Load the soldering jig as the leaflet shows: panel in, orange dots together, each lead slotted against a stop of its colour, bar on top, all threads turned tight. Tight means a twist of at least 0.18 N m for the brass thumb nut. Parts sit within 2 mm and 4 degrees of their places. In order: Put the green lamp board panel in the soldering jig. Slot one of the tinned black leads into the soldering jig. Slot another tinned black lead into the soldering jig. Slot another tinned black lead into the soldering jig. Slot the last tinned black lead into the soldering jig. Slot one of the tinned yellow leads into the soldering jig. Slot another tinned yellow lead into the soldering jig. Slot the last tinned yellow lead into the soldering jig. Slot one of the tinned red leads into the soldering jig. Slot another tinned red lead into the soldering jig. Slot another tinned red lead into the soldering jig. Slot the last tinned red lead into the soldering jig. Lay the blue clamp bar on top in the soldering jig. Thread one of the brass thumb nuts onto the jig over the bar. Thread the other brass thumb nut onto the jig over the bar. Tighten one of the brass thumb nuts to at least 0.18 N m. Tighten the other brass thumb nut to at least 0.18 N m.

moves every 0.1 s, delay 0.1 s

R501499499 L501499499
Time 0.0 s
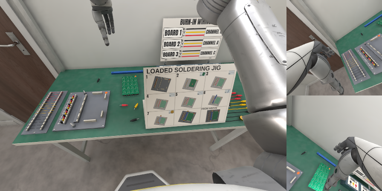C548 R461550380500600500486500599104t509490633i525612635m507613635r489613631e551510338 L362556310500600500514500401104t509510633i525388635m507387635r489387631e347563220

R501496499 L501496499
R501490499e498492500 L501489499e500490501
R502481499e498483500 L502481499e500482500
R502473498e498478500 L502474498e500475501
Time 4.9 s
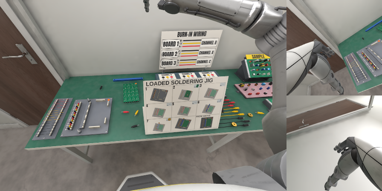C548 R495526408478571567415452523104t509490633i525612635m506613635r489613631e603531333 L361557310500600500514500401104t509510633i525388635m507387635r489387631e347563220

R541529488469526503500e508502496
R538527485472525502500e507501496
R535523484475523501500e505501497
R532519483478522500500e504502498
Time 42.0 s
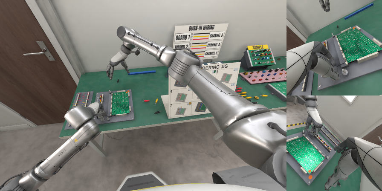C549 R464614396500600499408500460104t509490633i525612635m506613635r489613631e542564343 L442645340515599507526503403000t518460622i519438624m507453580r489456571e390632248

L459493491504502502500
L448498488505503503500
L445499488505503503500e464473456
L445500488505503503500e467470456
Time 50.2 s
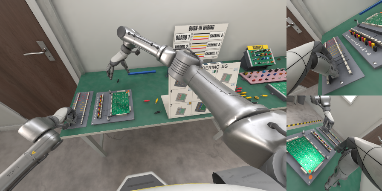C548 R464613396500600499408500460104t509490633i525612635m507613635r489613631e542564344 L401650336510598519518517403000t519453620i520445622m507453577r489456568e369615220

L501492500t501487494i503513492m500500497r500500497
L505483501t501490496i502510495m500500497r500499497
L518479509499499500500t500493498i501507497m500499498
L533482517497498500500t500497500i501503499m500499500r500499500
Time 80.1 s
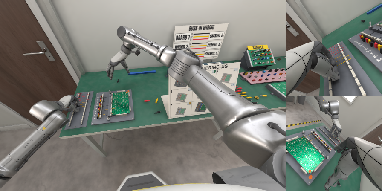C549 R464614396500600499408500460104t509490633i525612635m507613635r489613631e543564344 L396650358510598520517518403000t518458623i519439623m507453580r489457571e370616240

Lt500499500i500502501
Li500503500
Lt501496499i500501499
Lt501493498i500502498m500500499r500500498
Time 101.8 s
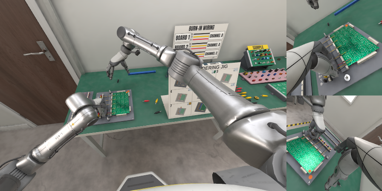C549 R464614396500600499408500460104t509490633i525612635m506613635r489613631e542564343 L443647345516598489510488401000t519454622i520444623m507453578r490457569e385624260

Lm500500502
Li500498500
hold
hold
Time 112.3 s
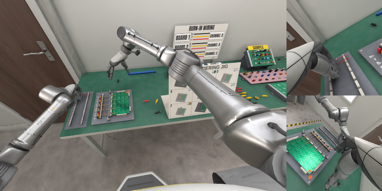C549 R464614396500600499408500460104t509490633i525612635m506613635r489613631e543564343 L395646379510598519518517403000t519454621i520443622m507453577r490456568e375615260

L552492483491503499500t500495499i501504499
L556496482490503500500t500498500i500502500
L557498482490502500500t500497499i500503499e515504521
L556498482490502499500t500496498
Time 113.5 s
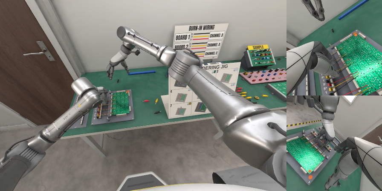C549 R464614396500600499408500460104t509490633i525612635m507613635r489613631e542564343 L441643363512599489511488401000t519454622i520444622m507453576r490456568e389619275

L500504500500502497500
L500509500501504495500
L499510499501503496500
L499507499501501498500
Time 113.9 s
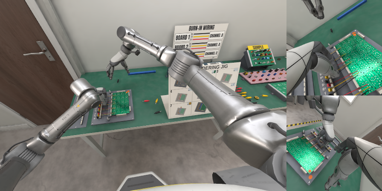C549 R464614396500600499408500460104t509490633i525612635m507613635r489613631e542564343 L441645363516598489507487401000t519454622i520444622m507453576r490456568e388620273

L500504499
L500502500t500499499i500502500m499500501r500500501
Lt500501500i500499501m500500502r500500502
L500499499t499503500i499496501r500500503
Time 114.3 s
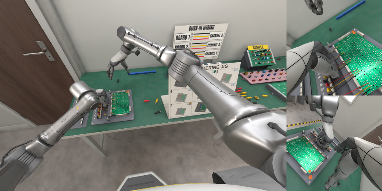C549 R464614396500600499408500460104t509490633i525612635m507613635r489613631e543564343 L441648363517598489506488401000t519454622i520444623m507453576r490456568e388621272

Lt499506500i499493501m500500502
Li499496500m499500502
Li500498500r500500501
Lm500500501
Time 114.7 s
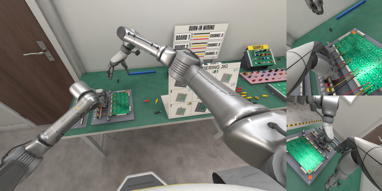C549 R464614396500600499408500460104t509490633i525612635m507613635r489613631e543564343 L441647363517598489506488401000t518460622i519439623m507453579r490456571e388621271

hold
hold
hold
hold
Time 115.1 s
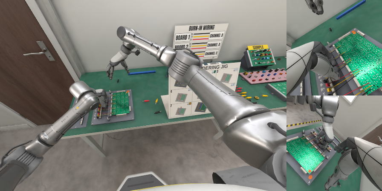C549 R464614396500600499408500460104t509490633i525612635m507613635r489613631e543564343 L441647363517598489506488401000t518460622i519439623m507453580r490456571e388621271

L499490500
L493482502501500500500
L478484509504499501500
L463492515507497502500
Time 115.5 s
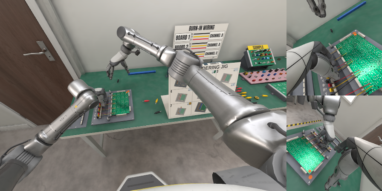C549 R464614396500600499408500460104t509490633i525612635m507613635r489613631e542564343 L438643364517598490506489401000t518460622i519438623m507453580r490456571e385618272

L453497519508496502500
L450499519509497502500
L449500520509497503500e485491490
L449500520509496503500e487492491
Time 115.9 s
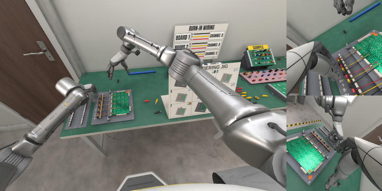C549 R464614396500600499408500460104t509490633i525612635m507613635r489613631e543564343 L422642371515599500510499401000t518460622i519438623m507453580r490456571e380616268

L451499520509496502500e490494493
L453499518509496502500e493496494
L461502515508497502500
L471505511507497502500
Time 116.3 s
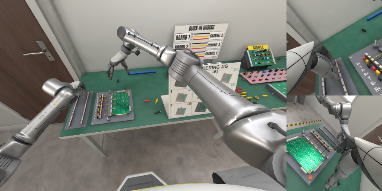C549 R464614396500600499408500460104t509490633i525612635m507613635r489613631e543564343 L401642380512598513515511402000t518460622i519438623m507453580r490456571e375613265

L484510506
L493514503
L498515501
L501514500
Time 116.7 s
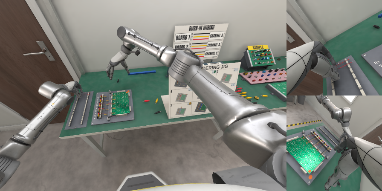C549 R464614396500600499408500460104t509490633i525612635m507613635r489613631e543564343 L392647384510598519517517403000t518460622i519438623m507453580r490456571e376615263

L502508499
hold
Li499499501
L501500499t500499500i499500501
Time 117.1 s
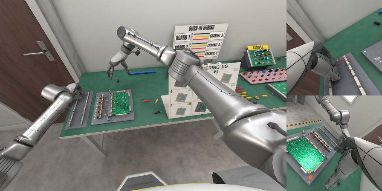C549 R464614396500600499408500460104t509490633i525612635m507613635r489613631e543564343 L392650384510598519517517403000t518460622i519439623m507453580r490456571e377616263

Lt501496500i500503501
Li501504501
Lt501496500i501504500
L501500499i500502499
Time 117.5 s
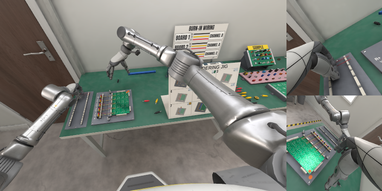C549 R464614396500600499408500460104t509490633i525612635m507613635r489613631e543564343 L392650384510598519517517403000t518457622i519441624m507453580r490456571e377616263

Lt500496498i500503497m500500499r500500499
Lt500495498i500504498m500500498r500500498
Lr500500497
Lt500496499m500500498
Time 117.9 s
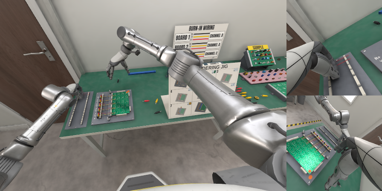C549 R464614396500600499408500460104t509490633i525612635m507613635r489613631e543564343 L392651384510598519517517403000t519456621i520444622m507453579r490456570e377616263

L501498500t500496499
L502489499t500496499
L506480498t500496499
L522479495497501500500t500496499
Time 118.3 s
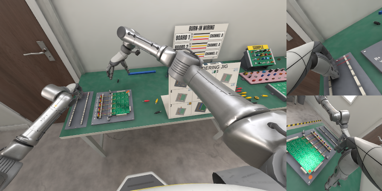C549 R464614396500600499408500460104t509490633i525612635m507613635r489613631e543564343 L393648384510598519517517403000t519455622i520445623m507453577r490456568e376615263

L539484491493502500500i500503499
L550491489491502500500
L554496488490502500500i501504498
L556498488490503499500t501495498
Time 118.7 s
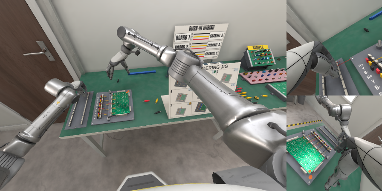C549 R464614396500600499408500460104t509490633i525612635m507613635r489613631e543564343 L405643381510599512516510402000t519455622i520445623m507453577r490456568e378615267

L556498487489503499500e518501525
L554498487490502499500t500495498e519500525
L550498488491502500500
L540499491492502500500
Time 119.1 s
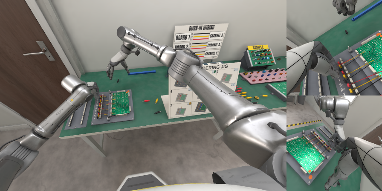C549 R464614396500600499408500460104t509490633i525612635m507613635r489613631e543564343 L427643375511599497513496401000t519455622i520445623m507453577r490456568e385616275

L529499494494502500500
L515499496
hold
hold
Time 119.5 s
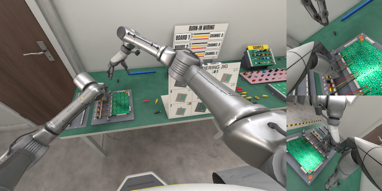C549 R464614396500600499408500460104t509490633i525612635m506613635r489613631e542564343 L440643372511599489511488401000t519455622i520444623m507453577r490456568e391617281

hold
L501504500500499500500
L501508500500498500500
L500510499500498500500
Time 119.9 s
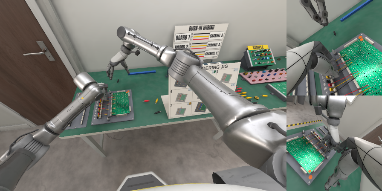C549 R464614396500600499408500460104t509490633i525612635m507613635r489613631e543564343 L440644372511599489511488401000t519455622i520444623m507453577r490456568e391617281

L500507499
L500504499
L499502499t500497499i500503499m500500501
Lt500499500i500501500m500500502r500500502
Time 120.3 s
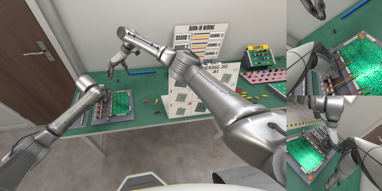C549 R464614396500600499408500460104t509490633i525612635m507613635r489613631e543564343 L440647372512599489513487402000t519455622i520444623m507453577r490456568e392618280

Lt500502500i500498500m500500502
Lt499505500i499494500m500500502r500500502
Lt499506500
Lr500500501
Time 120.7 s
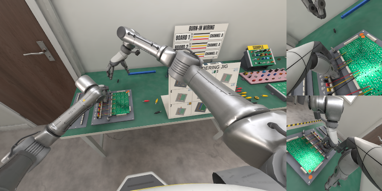C549 R464614396500600499408500460104t509490633i525612635m507613635r489613631e543564343 L439647372512599489513488402000t518457622i520442623m507454579r490456570e392618280

hold
hold
Lm499499501
hold
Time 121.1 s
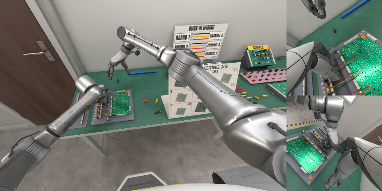C549 R464614396500600499408500460104t509490633i525612635m507613635r489613631e543564343 L439647372512599489513488402000t518461622i519439624m507453580r490456571e392618280

hold
hold
hold
hold
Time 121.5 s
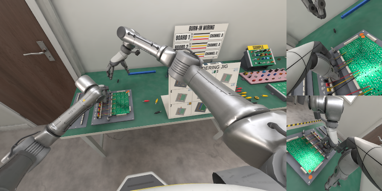C549 R464614396500600499408500460104t509490633i525612635m507613635r489613631e543564343 L439647372512599489513488402000t518461622i519438624m506453580r490456571e392618280

L502492499
L503485499501500499500
L505486499505501493500
L508493498510501486500
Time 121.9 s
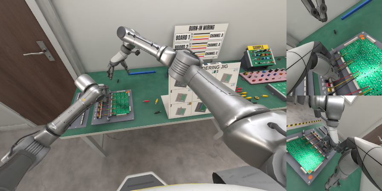C549 R464614396500600499408500460104t509490633i525612635m507613635r489613631e543564343 L440644372513599490513489401000t518461622i519438624m506453580r490456571e391618279

L507502498509501488500
L504508498505500494500
L502512499
L502512500t500498500i500501500
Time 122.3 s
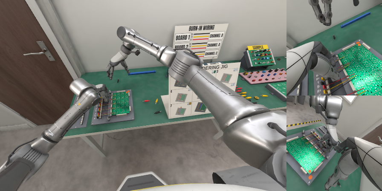C549 R464614396500600499408500460104t509490633i525612635m507613635r489613631e543564344 L442645373526597499510496401000t518461622i519438624m506453580r490456571e391622273

L502507499t501495500i501505500
hold
Lt500496500i500504500
Lt500498499i500502499
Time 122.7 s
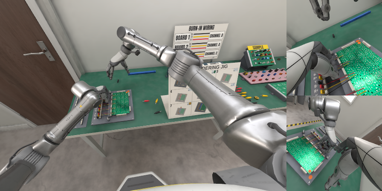C549 R464614396500600499408500460104t509490633i525612635m507613635r489613631e542564343 L443647373526597500511497401000t519456622i520442624m506453580r490456571e392624272

Lt501489496i502511494m500500497r500500498
Lt502480491i504519488r500500497
Lt503474486i505523483m500500496r500500497
Lt503474486m500500497r500500497
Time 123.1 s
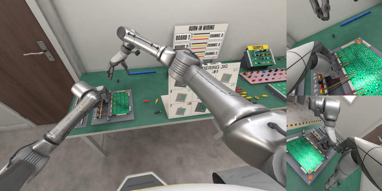C549 R464614396500600499408500460104t509490633i525612635m507613635r489613631e542564343 L443648373526597500511497401000t519455622i520444623m506453578r490456569e392624272

Lt503475486i505524482m500500497r500500497
Lt503475487m500500497r500500497
L500498500t503475487m500500497r500500497
L500490500499500501500t503475487m500500497r500499497
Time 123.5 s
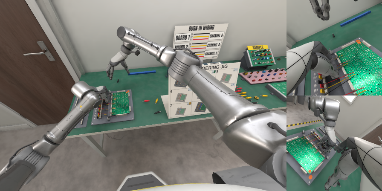C549 R464614396500600499408500460104t509490633i525612635m507613635r489613631e542564344 L443648373526597500511497401000t519455621i520444623m507453574r490456565e392624272

L499484500497501504500t503475487m500500497r500499497
L499486501492501510500t503475486m500500497
L500491501490501513500t503475486m500500497r499499498
L501495500494500509500t503475486m500499498
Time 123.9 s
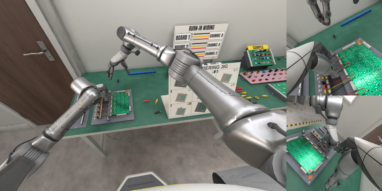C549 R464614396500600499408500460104t509490633i525612635m507613635r489613631e543564343 L442644372520598495511492401000t519454621i520444623m507452570r490455562e392620277

L501498499498500504500t503475486m500499498r500498499
Lt503475486
Lt503475486
L500500499500498499500t503475486
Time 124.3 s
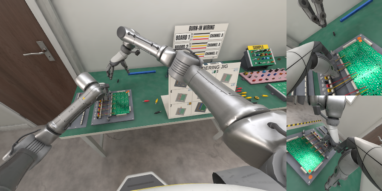C549 R464614396500600499408500460104t509490633i525612635m507613635r489613631e543564343 L441643372512599489511488401000t519454621i520444623m507451567r489453560e392617281

L500503499499492497500t503475486
L500506498499488497500t503475486
L500507498500489498500t503475486
L500507498500493498500t503475486
